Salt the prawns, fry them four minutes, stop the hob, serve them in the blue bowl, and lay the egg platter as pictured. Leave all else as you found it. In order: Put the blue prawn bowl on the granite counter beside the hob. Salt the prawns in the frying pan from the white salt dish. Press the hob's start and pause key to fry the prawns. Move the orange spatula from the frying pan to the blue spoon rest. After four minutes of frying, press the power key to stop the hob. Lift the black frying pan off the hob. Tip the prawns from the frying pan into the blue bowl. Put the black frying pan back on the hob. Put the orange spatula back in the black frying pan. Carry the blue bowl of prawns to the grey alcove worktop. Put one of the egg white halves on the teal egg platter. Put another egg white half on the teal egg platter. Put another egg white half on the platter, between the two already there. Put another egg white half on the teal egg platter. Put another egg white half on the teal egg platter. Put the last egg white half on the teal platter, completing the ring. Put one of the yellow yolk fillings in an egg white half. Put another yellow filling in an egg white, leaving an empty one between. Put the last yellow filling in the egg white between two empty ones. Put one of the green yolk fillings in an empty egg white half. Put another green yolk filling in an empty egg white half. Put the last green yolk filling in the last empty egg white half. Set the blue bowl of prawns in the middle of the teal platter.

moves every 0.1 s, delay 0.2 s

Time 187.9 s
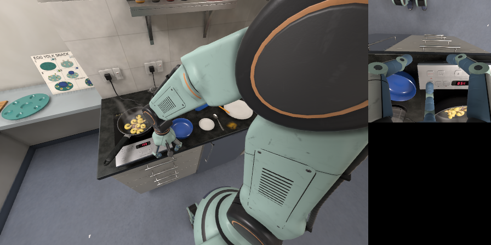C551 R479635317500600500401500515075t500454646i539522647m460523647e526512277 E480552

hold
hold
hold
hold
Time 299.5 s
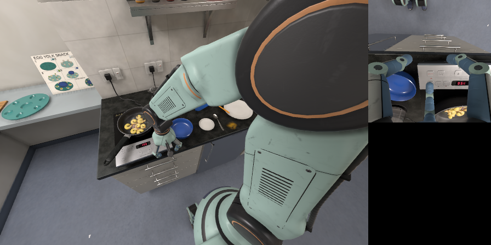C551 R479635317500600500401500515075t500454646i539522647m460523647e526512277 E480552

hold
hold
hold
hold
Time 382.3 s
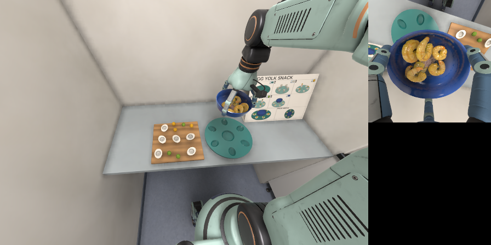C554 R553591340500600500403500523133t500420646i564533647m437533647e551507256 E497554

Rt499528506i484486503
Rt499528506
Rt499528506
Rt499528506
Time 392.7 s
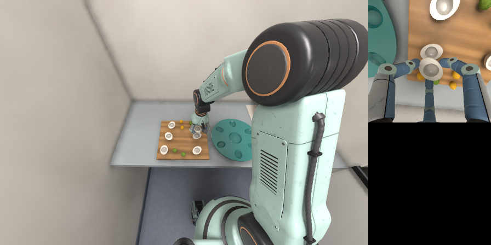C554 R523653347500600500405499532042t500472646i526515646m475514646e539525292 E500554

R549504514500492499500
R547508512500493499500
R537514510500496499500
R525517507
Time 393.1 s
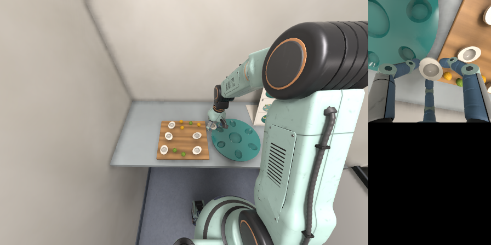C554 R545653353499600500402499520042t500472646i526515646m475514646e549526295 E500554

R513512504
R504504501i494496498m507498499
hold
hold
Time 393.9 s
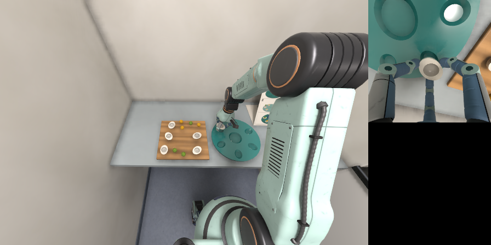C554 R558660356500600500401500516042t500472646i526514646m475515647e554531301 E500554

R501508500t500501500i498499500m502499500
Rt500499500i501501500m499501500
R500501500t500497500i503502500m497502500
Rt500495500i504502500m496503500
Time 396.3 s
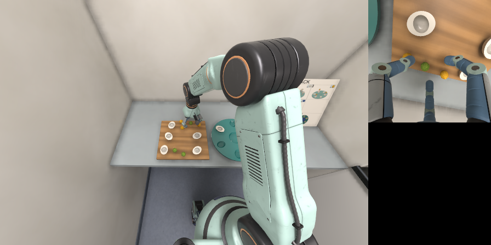C554 R507654360500600500403500523064t500460647i535520647m465520647e530533300 E500554

R456500504500502501500
R467500502500502501500
R481500501
hold
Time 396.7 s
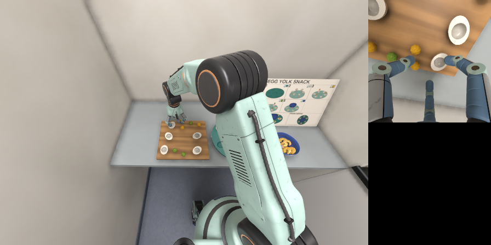C554 R485654362500600500404500526064t500460647i535520647m465520647e520539301 E500554

hold
hold
hold
hold
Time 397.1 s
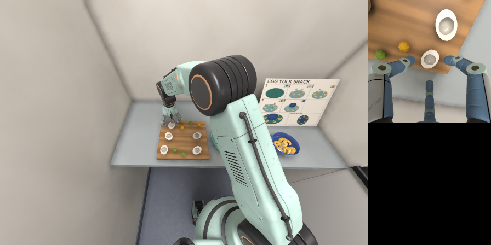C554 R480654362500600500404500527064t500460647i535520647m465520647e517541302 E500554

R500512501500499500500
R500524501500498500500
R500527501
R500522501
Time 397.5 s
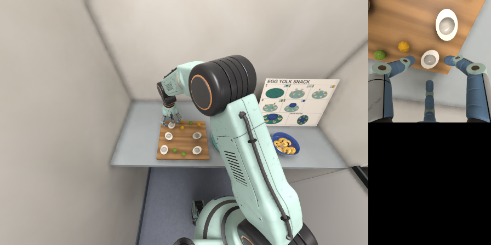C554 R480656362500600500404500527064t500460647i535520647m465520647e517542303 E500554

R500513500
hold
hold
R500500500t500507500i495497500m506497500
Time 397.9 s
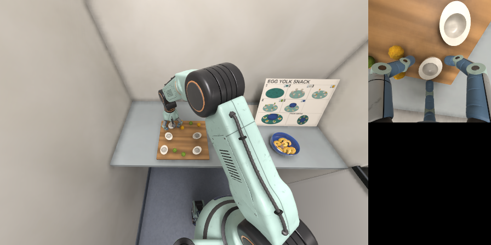C554 R480665363500600500403500526064t500460647i535520647m465520647e515547305 E500554

Rt500513500i490494500m511494500
R500501500t500513500i490494500m511494500
Rt500506500i491495500m505497500
Rt500502499i499499499
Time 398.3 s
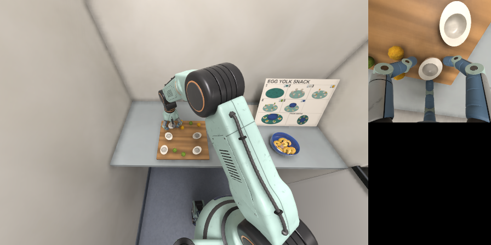C554 R480665363500600500403500526053t500466647i530518647m470517647e515547305 E500554

Rt500505498i495497498m506496498
Rt500507497i493496497m508495496
Rm508495497
hold
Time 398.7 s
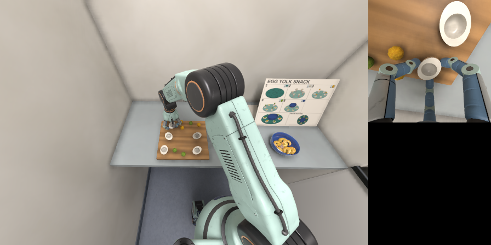C554 R480665363500600500403500526044t500471647i527516647m474515647e515547306 E500554

Ri493495498
hold
R500497500
R501482500
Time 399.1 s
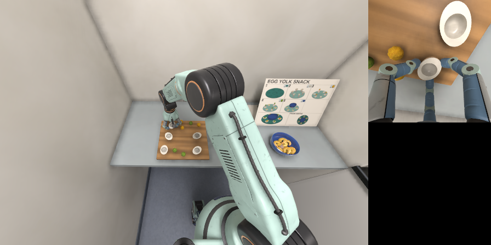C554 R480665362500600500403500526042t500472646i526516646m475515646e515547306 E500554

R504468498
R519470491500498499500
R534481483500496499500
R543490479500496500500
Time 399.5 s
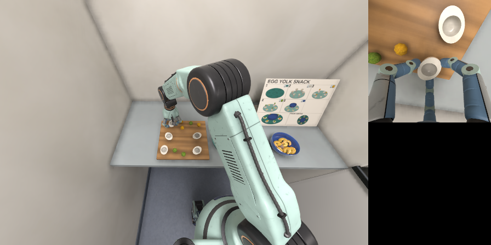C554 R481658362500600500403499526042t500472646i526515646m475515646e517543303 E500554

R546497477499496500500
R547500477499496500500
R547500477500496499500
R547500477500496499500
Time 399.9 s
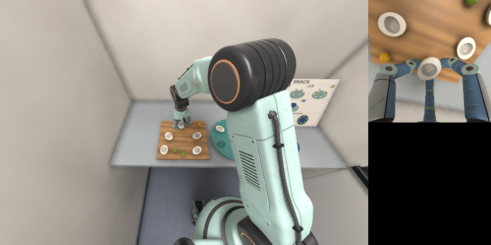C554 R498653354499600500402499520042t500472646i526515646m475515646e527531296 E500554

R547500477499496499500
R548500477499496499500
R547500477500496499500
R547500477500496499500
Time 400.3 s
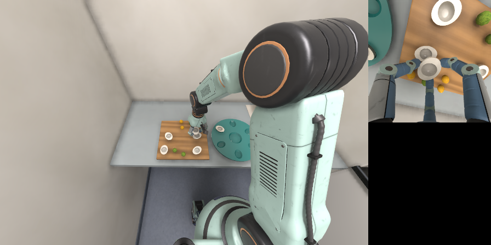C554 R519653343499600500401499514042t500472646i526515646m475515646e537524290 E500554

R547500477500495499500
R547500477500495499500
R548500477499496499500
R547500477499496499500
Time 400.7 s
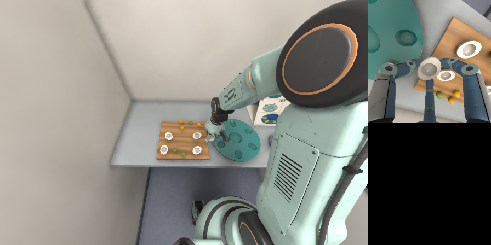C554 R540653333499600501400499507042t500472646i526515646m475515646e546518284 E500554

R546500478500496499500
R547503477500496499500
R545507479499497499500
R537513483499498499500
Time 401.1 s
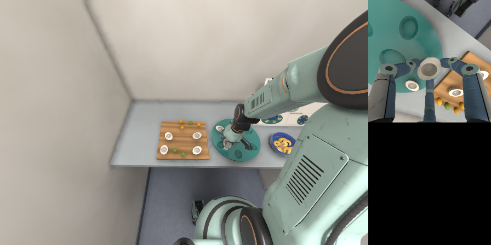C554 R560653322499600501400499500042t500472646i526515647m475515646e555515278 E500554

R526517488
R513511494
R504504498
hold
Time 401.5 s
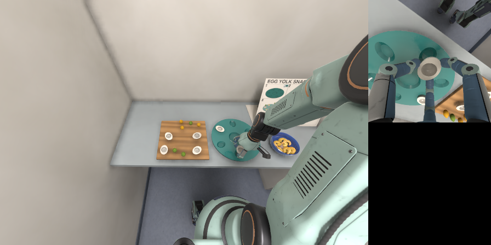C554 R576658314499600500400499497042t500472646i526515647m475515646e563517280 E500554

R500500500500500499500i494494498
hold
hold
R499508500
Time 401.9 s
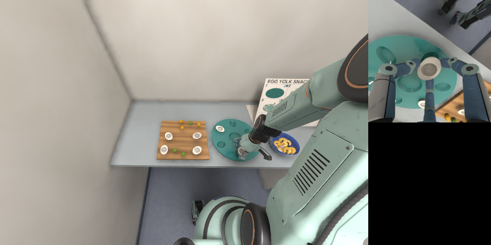C554 R577659314500600500400500497042t500472646i526515647m475515646e564517281 E500554

R499516500
R499518501
R500515501t500504499i495497498m504496499
R500509500t500501500i498499500m501499500
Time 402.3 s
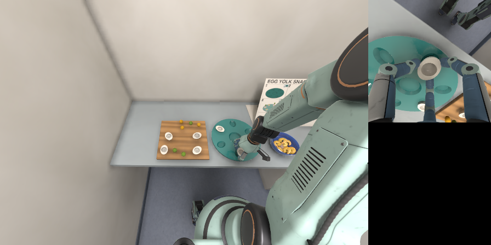C554 R577662314500600500400500497042t500472646i527515647m475515646e564519284 E500554

Rt500499500i501501500m499501500
Rt500497500i503501500m498502500
Rt500495500i505502500m496503500
Rt500493500i507504500m494503500
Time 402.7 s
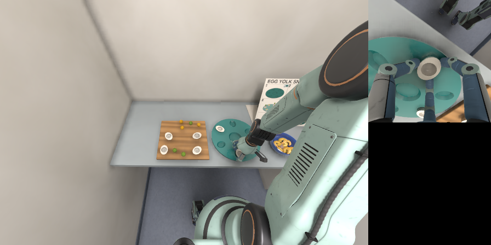C554 R577666314500600500400500497044t500470647i527515647m474515647e566522288 E500554

Rt500495500i506504500
Ri505504500m497501500
hold
hold
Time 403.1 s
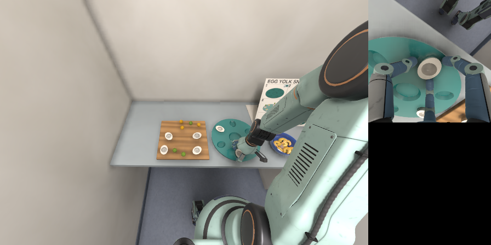C554 R577666314500600500400500497055t500464647i532518646m470518647e566522288 E500554

hold
R499484500
R496469500t500497500i503502500m497501500
R480471500500498500500i500500501
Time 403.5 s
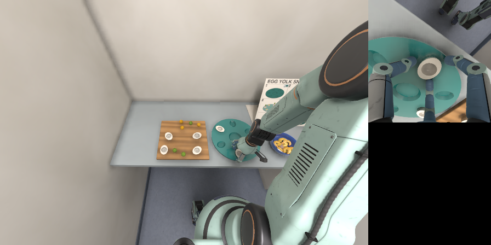C554 R577666314500600500400500497060t500463647i535520646m468519647e566522288 E500554

R463480502500497500500i499499500
R454490504500496501500m499501500
R451497504500495501500
R450500504500496501500
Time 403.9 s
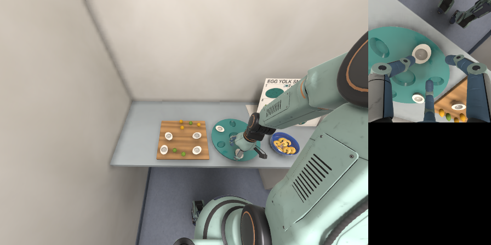C554 R568655315501600500400501495064t500460647i536521647m466519647e558515277 E500554

R449500503500496501500
R449499503499495501500
R450499503499495501500
R450500503500496501500
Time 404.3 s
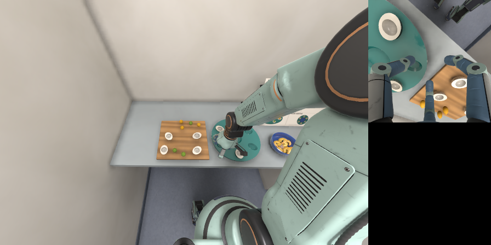C554 R547654316501600501401501488064t500460647i535520646m465520647e549514276 E500554

R450500504500496502500
R458500502500497502500
R469500502500497501500
R483501502
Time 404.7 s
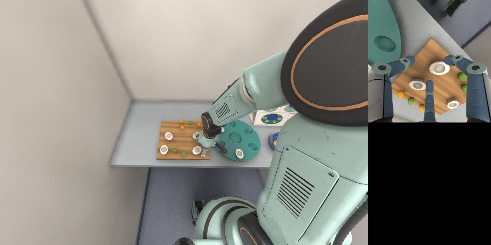C554 R525654318501600500402501481064t500460647i535520646m465520647e540515277 E500554

R494501500
hold
hold
R503512501500501501500
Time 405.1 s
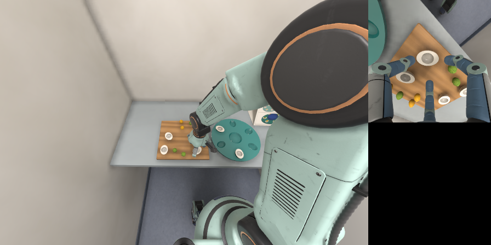C554 R517654318501600500402501479064t500460647i535520646m465520647e537516278 E500554

R505524502500502500500
R504527502
R502523501
R501514500
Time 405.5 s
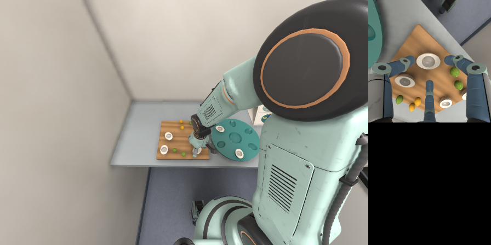C554 R518659319500600500402500480064t500460647i535520646m465520647e535519283 E500554

hold
hold
Rt500507500i495497500m506497500
Rt500513500i490494500m511494500
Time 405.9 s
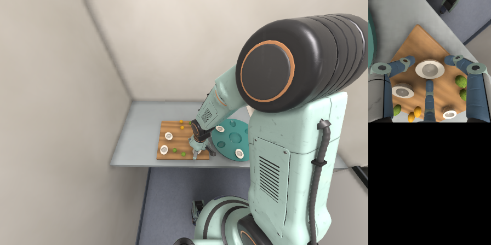C554 R518665319500600500402500480064t500460647i535520646m465520647e533523288 E500554

R500501500t500513500i490494500m511494500
Rt500506500i491495500m505497500
Ri499500500
Rt500504498i496498498m506497498
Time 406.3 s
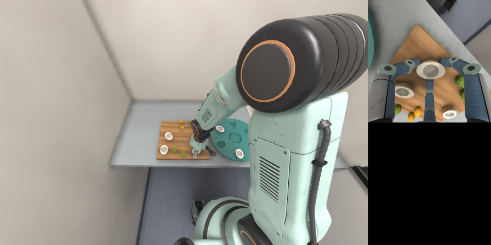C554 R518665319500600500402500480045t500471647i527516647m474515647e533523288 E500554

Rt500505498i495498498m507496497
Ri495497498
Ri494497498
Rt500505499i493497498m507496498
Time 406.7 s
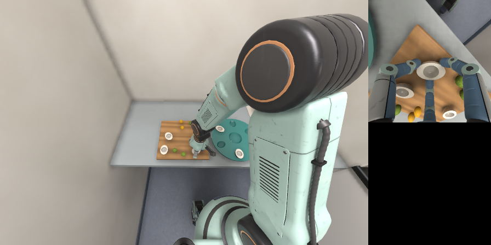C554 R518665319500600500402500480043t500472647i527515647m474515647e533523288 E500554

Rt500506498i493497498
R500497500
R501482500t500505498m508495497
R505468501500501500500
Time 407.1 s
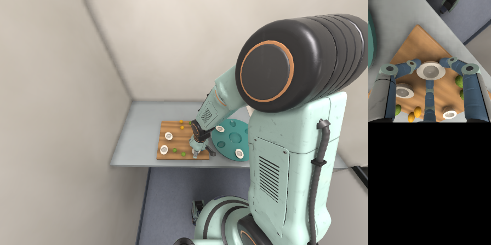C554 R518665319500600500402500480042t500473647i526515646m475515647e533523288 E500554

R520471505500505500500
R537481510500509500500
R547491514499511500500
R550498514499512500500
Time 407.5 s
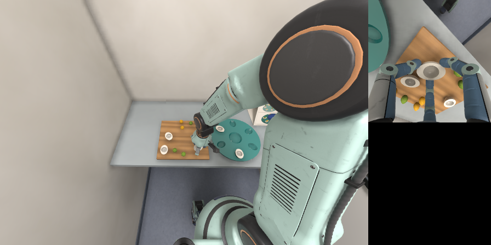C554 R522655320500600501401500484042t500473646i526515646m475515646e539517280 E500554

R550503514500511499500
R549507513501510499500
R539514510500507499500
R529518508
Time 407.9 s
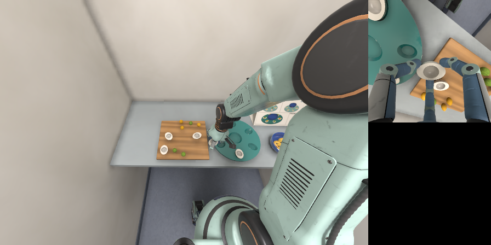C554 R543653326499600500400499501042t500473646i526515646m475515646e548516281 E500554

R514512505
R504504501
hold
hold
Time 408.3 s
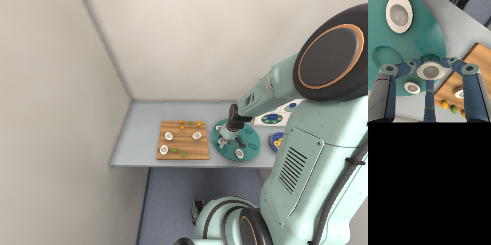C554 R556659329499600499400499507042t500473646i526515646m475515646e553520287 E500554

R500508500
R501516501
R501517501
R500514500t500504499i494498498m505496498
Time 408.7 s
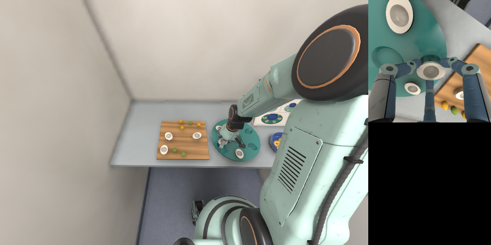C554 R556660329500600500400500507042t500473646i526515646m475515646e553521289 E500554

R500508499t500501500i498499500m502499500
Rt500499500i501501500m499501500
Rt500497500i503502500m498502500
R500500500t500495500i505503500m496502500
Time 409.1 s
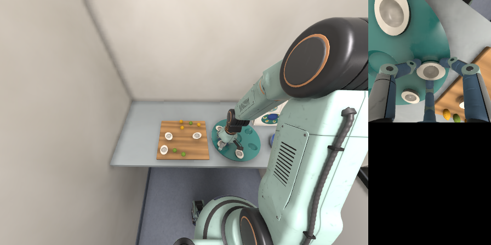C554 R556666329500600500400500507042t500473647i526515646m474515647e554525293 E500554

Rt500492500i506504500m494503500
Ri503502500m496502500
hold
hold
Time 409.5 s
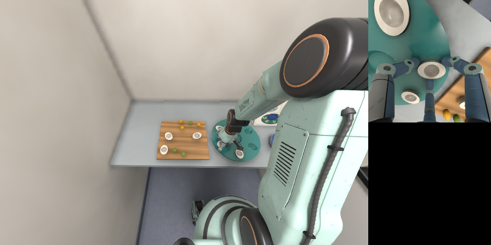C554 R556666329500600500400500507053t500467647i531518647m470517647e554525293 E500554

hold
R499484500
R495469502t500497500i502501500m497501500
R481469506
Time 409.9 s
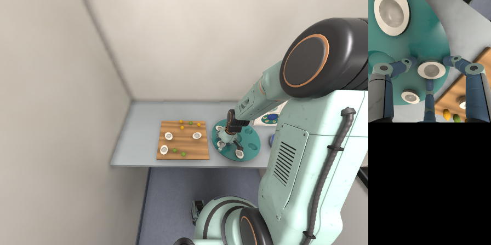C554 R556666329500600500400500507058t500463647i532519647m468519647e554525293 E500554

R466480512
R456490517500499500500t500499500m499501500
R452496519
R453499517
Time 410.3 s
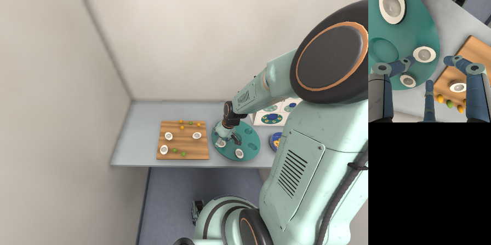C554 R548655332500600500400500507062t500461647i534520647m466519647e550519286 E500554

R455500516
R461500514
R469500511
R484500506500499501500
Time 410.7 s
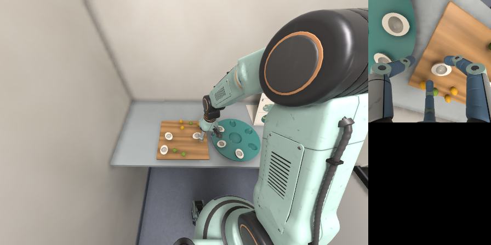C554 R528654340501600500400501506063t500460647i534520647m466520647e541522289 E500554

hold
hold
hold
R500512500500502501500
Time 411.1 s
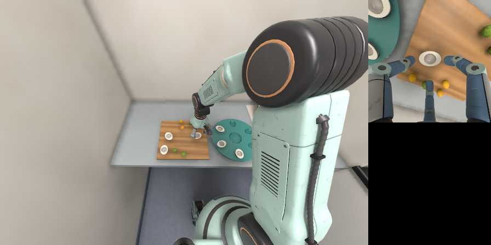C554 R520654343501600500400501505063t500460647i534520647m466520647e537524291 E500554

R500524500500504501500
R500527500500503500500
R500523499
R500513499
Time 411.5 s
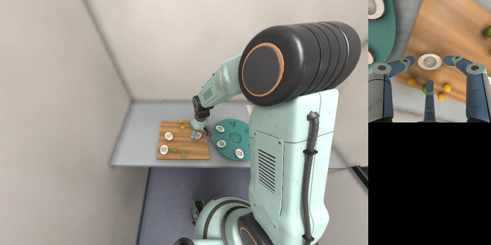C554 R520659343500600500400500508063t500460647i534520647m466520647e536526294 E500554

hold
hold
Rt500506500i495497500m506497500
Rt500512500i490494500m511494500
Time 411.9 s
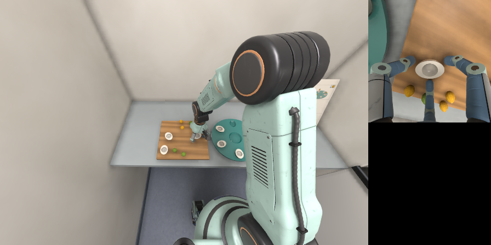C554 R520665342500600500400500509063t500460647i534520647m466520647e535530297 E500554

Rt500512500i490494500m511494500
R500501500t500502499i497498499m503498499
Rt500504498i494496497m506496497
Rt500505498i493496497m507495497
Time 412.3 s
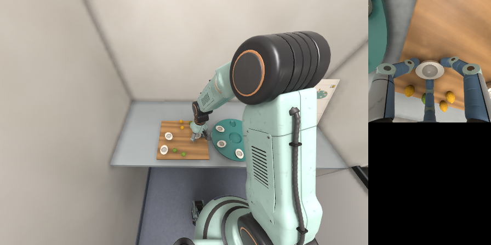C554 R520665342500600500400500509045t500470647i527516647m474516647e535530297 E500554

Rm507496498
hold
Ri494498499
hold
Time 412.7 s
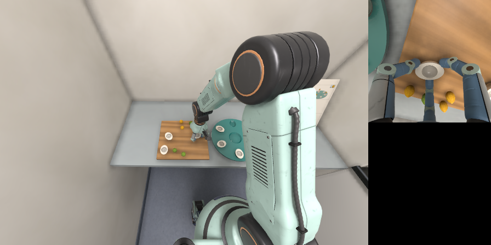C554 R520665342500600500400500509042t500471646i526514646m474514646e535530298 E500554

hold
R501482500
R505467501
R521470502
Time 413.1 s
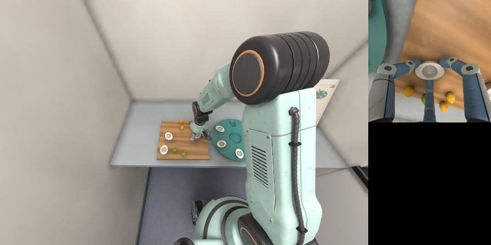C554 R520665342500600500400500509042t500471646i526515646m474515646e535530298 E500554

R538480504
R548490506
R551497506
R552500506
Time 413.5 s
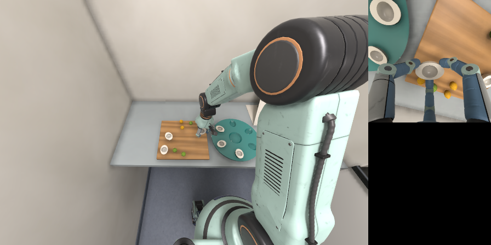C554 R529654343500600500400500509042t500471646i526515646m474515646e541523291 E500554

R552500506500500499500
R552500505
R552500506
R552500506
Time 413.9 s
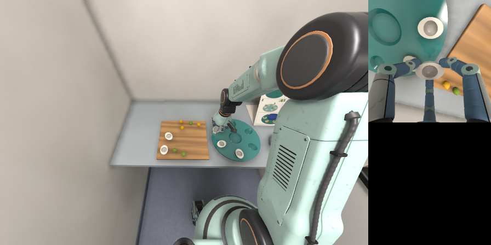C554 R551653346499600500400499509042t500471646i526515646m474515646e551523291 E500554

R552500506
R552500506
R553501505
R551503505
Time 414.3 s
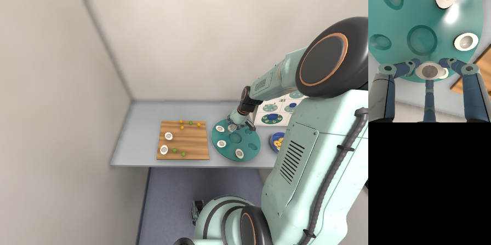C554 R574653348499600500400499509042t500471646i526515646m474515646e561525293 E500554

R548507506
R540513505
R528517503
R514512501
